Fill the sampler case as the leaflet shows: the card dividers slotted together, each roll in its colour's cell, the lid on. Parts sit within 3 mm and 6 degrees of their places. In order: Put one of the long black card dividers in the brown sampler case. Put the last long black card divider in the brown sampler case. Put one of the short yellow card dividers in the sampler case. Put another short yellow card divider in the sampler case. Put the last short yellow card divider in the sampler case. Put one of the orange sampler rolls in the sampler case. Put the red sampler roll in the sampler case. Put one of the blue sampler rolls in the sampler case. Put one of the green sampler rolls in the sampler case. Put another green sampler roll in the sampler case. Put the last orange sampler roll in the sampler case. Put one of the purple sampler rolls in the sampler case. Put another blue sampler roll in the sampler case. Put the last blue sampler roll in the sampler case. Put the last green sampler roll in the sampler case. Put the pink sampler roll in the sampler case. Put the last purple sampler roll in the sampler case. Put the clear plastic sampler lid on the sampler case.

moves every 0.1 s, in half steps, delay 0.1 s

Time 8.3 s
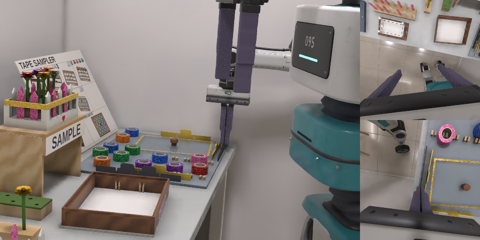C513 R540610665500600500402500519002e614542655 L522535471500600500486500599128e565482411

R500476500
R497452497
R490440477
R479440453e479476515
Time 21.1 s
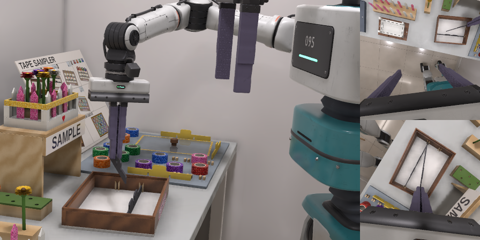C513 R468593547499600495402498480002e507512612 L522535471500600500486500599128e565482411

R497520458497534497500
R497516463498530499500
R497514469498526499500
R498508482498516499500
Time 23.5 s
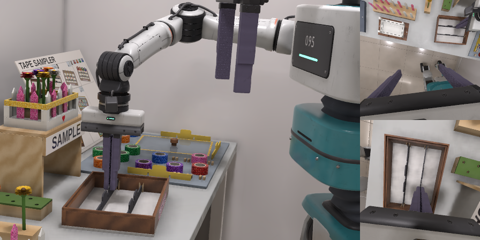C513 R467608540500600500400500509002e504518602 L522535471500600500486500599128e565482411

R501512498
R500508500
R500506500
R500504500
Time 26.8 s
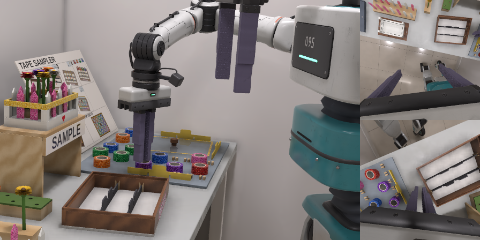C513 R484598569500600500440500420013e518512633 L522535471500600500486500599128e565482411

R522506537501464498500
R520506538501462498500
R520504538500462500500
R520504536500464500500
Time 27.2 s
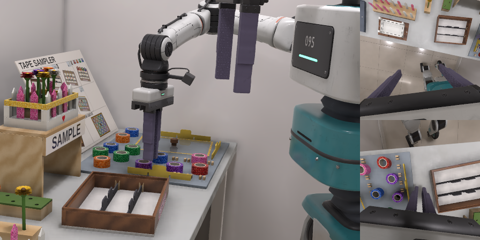C513 R488599577500600500464500407013e524514641 L522535471500600500486500599128e565482411

R518504531502468501500
R513504522502478501500
R506502511500490500500
hold
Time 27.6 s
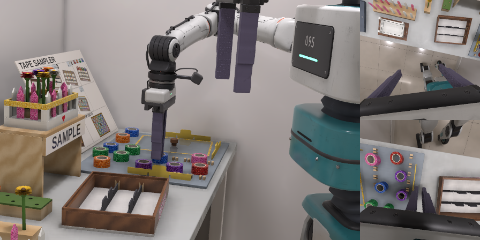C513 R491600582500600500481500402013e528515645 L522535471500600500486500599128e565482411

hold
hold
R501510513501500498500
R505520526
R506526528
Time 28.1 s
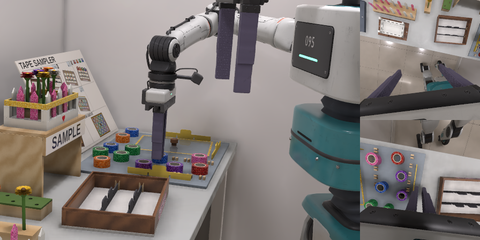C513 R491602584500600500481500402013e529516646 L522535471500600500486500599128e565482411

R506528524
R503528514
R502528505
R501526503
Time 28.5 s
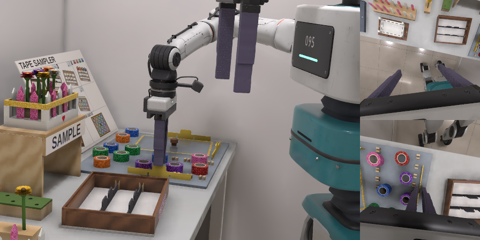C513 R492608588501600500481500402013e531518648 L522535471500600500486500599128e565482411

R499522502e495500496
R500512500
hold
hold
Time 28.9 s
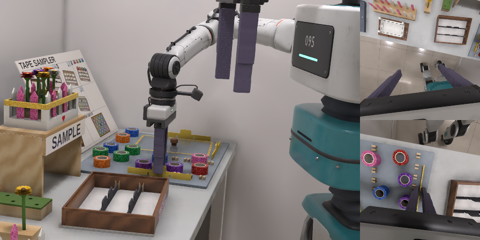C513 R492611588501600500481500402013e530519647 L522535471500600500486500599128e565482411

R500500500500500500487
hold
hold
hold
R500498500
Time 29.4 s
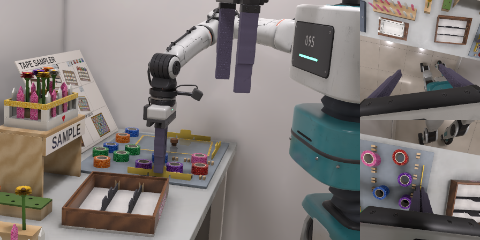C513 R492611588500600500481500402002e530519647 L522535471500600500486500599128e565482411

R500478500
R499456497
R496442483
R491438462501500498500
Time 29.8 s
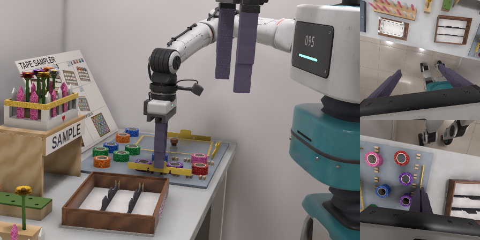C513 R492605587500600500481500402002e531516648 L522535471500600500486500599128e565482411

R484456436501498496500
R479478415500496496500e437478430
R476488403499496497500
R476490403499496497500
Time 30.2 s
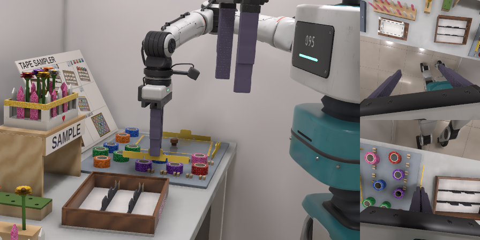C513 R488597572503600501483501401002e519512634 L522535471500600500486500599128e565482411

R478494403499496497500
R476498403499496497500
R476502403499496497500e461502412
R478506403497496497500e468506412
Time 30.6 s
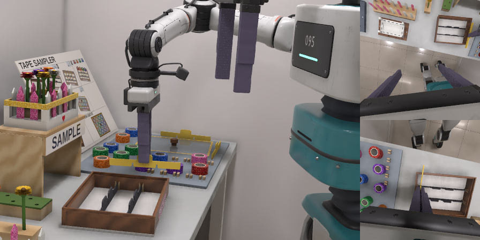C513 R483596551506600501486502401002e508512614 L522535471500600500486500599128e565482411

R476508403496496499500e473508408
R476510403498496499500
R477512410498496499500
R481512417498496499500
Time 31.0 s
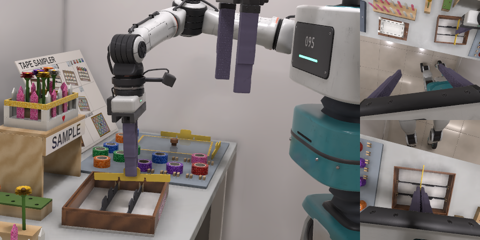C513 R478598529508600500489501401002e503515594 L522535471500600500486500599128e565482411

R485510438
R490506460
R494502483498500499500
R498500495
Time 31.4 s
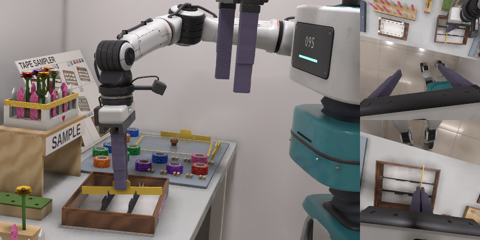C513 R475599517509600500491501400002e503518583 L522535471500600500486500599128e565482411

hold
hold
R494508504501498503500
R490514505
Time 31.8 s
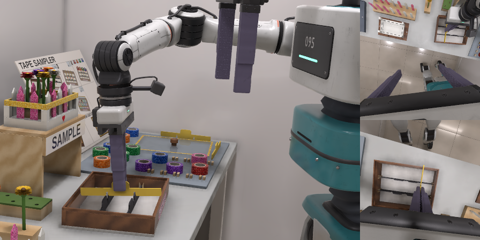C513 R475600518509600500491500400002e503519583 L523535471500600500486500599128e565482411

R489518502499500502500
R490516503
R491512501
R491508501e500498494
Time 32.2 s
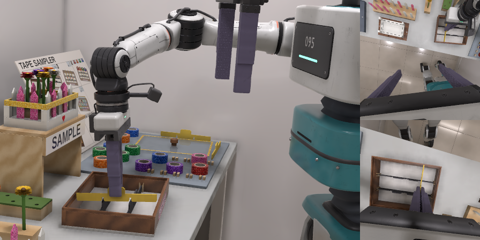C513 R473603518508600499491500400002e503521583 L522535471500600500486500599128e565482411

R494508500499500502500
R496506500500500504500
R496508500502500507500
R497510501501500509500
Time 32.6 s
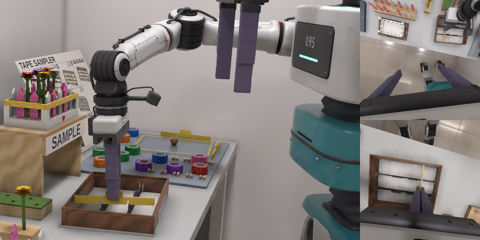C513 R472605518505600500491500400002e503520582 L523535471500600500486500599128e565482411

R500514500499500508500
R500516500500500506500
R500516500500500504500
R500516500501500503500
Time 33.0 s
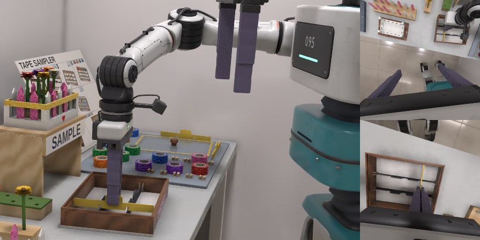C513 R472608518500600500491500400002e503521584 L523535471500600500486500599128e565482411

R502516501
R502514501
R502512501
R500510500
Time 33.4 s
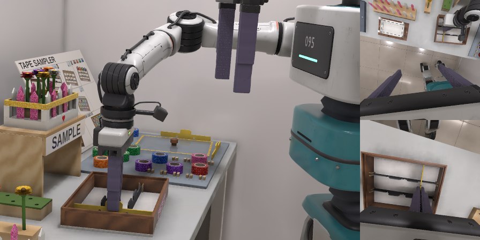C513 R472611518500600500491500400002e503522583 L522535471500600500486500599128e565482411

R500506500
R500504500
hold
hold
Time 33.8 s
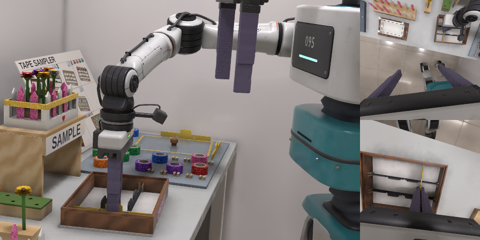C513 R472612518500600500491500400002e503523583 L522535471500600500486500599128e565482411

R500502500499500502511
hold
hold
hold
hold
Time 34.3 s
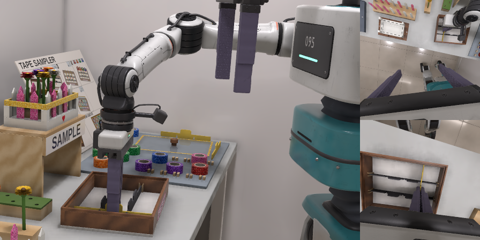C513 R472612518500600500491500400013e503523584 L522535471500600500486500599128e565482411

hold
R501486498
R501464498
R504448512500504500500
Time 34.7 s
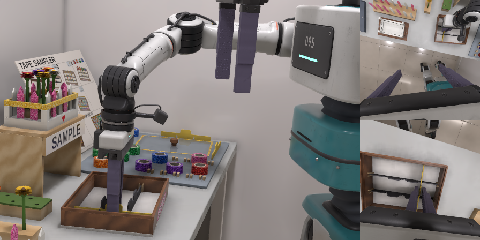C513 R472610518499600500491500400013e503521584 L522535471500600500486500599128e565482411

R512444535500512500500e501458541
R522454558500520500500e504456562
R533472581501528498500e510468585
R538486596501532498500e516478596
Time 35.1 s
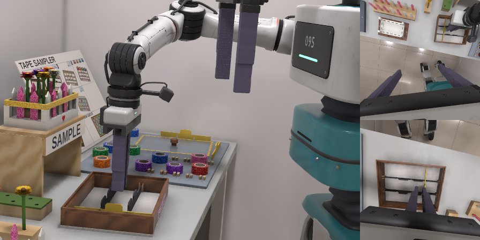C513 R476599527499600500480499402013e504513598 L523535471500600500486500599128e565482411

R538490601501534498500e524482599
R539490599501536498500e531486598
R538492601501536498500e537490594
R536492600501536498500e544488590
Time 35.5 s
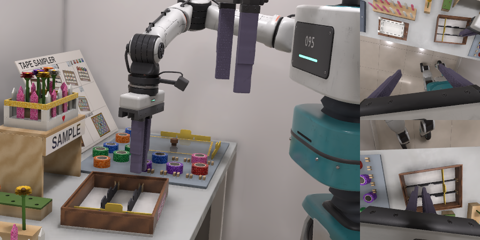C513 R484597549498600500456499410013e511509620 L522535471500600500486500599128e565482411

R538492601501534498500
R538494601501534498500
R538496601501536498500
R539498599501536498500
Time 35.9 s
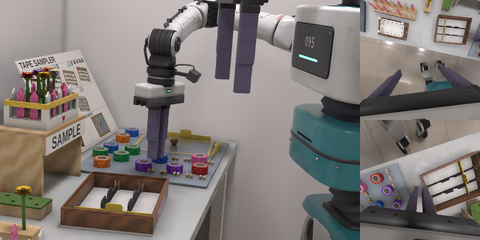C513 R493595570499600499434498425013e524510640 L522535471500600500486500599128e565482411

R538498601503534499500
R538500601503534499500
R538502601501534498500
R538504601501534498500
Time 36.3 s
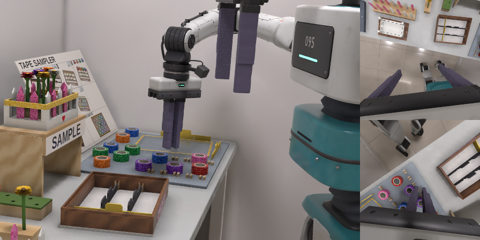C513 R501595592499600499416498445013e545516657 L522535471500600500486500599128e565482411

R537506598503536499500
R537506598503536499500
R536508600501534498500
R536510600501534498500e604548513
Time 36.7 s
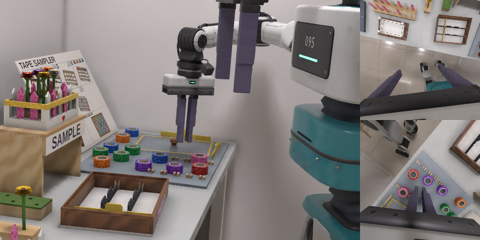C513 R509596613499600499405499469013e569525665 L522535471500600500486500599128e565482411

R538512601503534499500
R537512598503534499500
R538512601503534499500
R535510597502534501500
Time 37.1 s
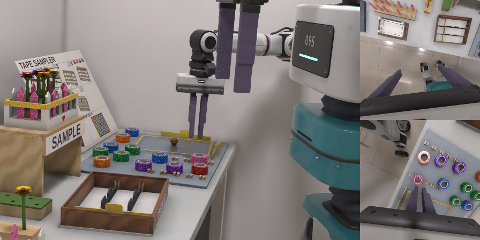C513 R518598635499600499400499495013e590535664 L523535471500600500486500599128e565482411

R535510593501532498500e563526486
R530508578501526498500
R519506555502520501500
R511504532503512499500
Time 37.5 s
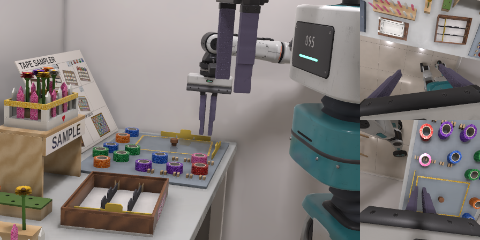C513 R525600653499600499401499517013e601539661 L522535471500600500486500599128e565482411

R503502514
hold
R500500500
hold
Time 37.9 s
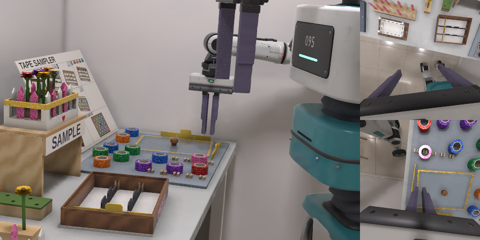C513 R526601656500600500402500520013e601538661 L522535471500600500486500599128e565482411

R508504497
R522512493
R531520493
R530524495e531514486
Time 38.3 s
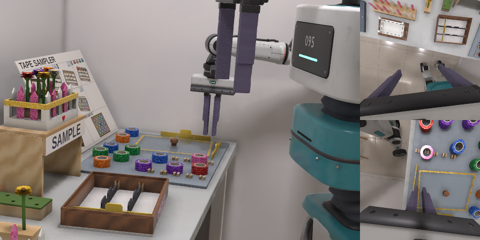C513 R529602655500600500402500520013e605539660 L522535471500600500486500599128e565482411

R523526496
R511528498
R503526499
R500524500
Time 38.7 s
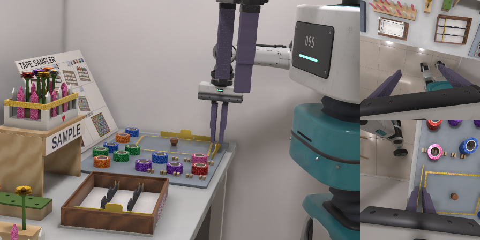C513 R533608655500600500402500520013e608540658 L522535471500600500486500599128e565482411

R500518500
hold
R500502500
R500500500500500500487
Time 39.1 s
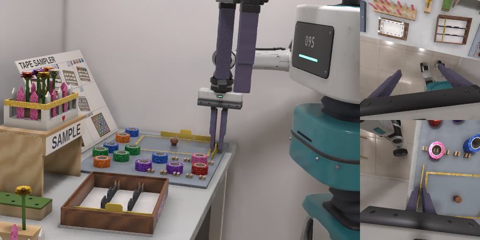C513 R533611655500600500402500520013e608540658 L522535471500600500486500599128e565482411

hold
hold
hold
hold
hold
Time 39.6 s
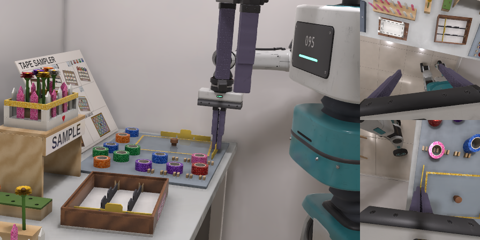C513 R533611655500600500402500520002e608540658 L522535471500600500486500599128e565482411

R500496500
R500476500e503504499
R500454496e498504499
R491440479500506500500e485500505
R479440460500514500500
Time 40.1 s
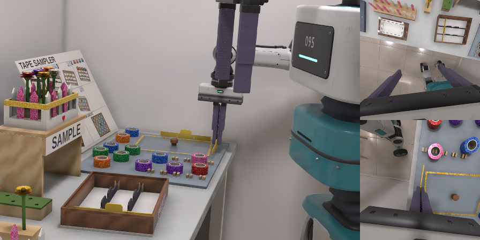C513 R533604654500600500402500521002e607541659 L522535471500600500486500599128e565482411

R466460433500522500500
R458480415499530502500
R453488405499532502500e423482522
R452488404497532503500
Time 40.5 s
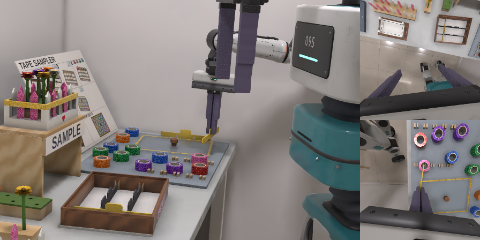C513 R525597639499600501408498539002e594537663 L522535471500600500486500599128e565482411

R452488404497532503500
R454490403497534503500
R454492403497534503500
R452492404497532503500
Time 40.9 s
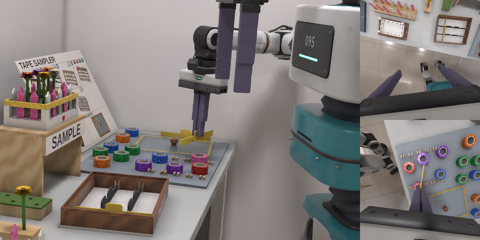C513 R515594618497600501420497560002e571526665 L522535471500600500486500599128e565482411

R452494404497532503500
R452496404497534503500
R452498404497534503500e388444446
R450500403497532503500
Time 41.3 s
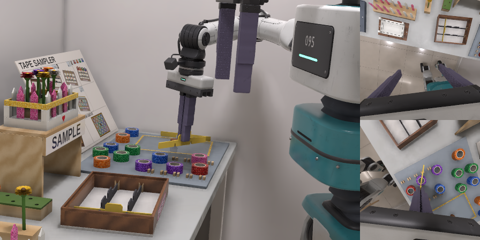C513 R504593597496600502437496578002e544514656 L522535471500600500486500599128e565482411

R450502403497532503500
R452506402495534502500
R450506403494534504500
R450508403496532505500
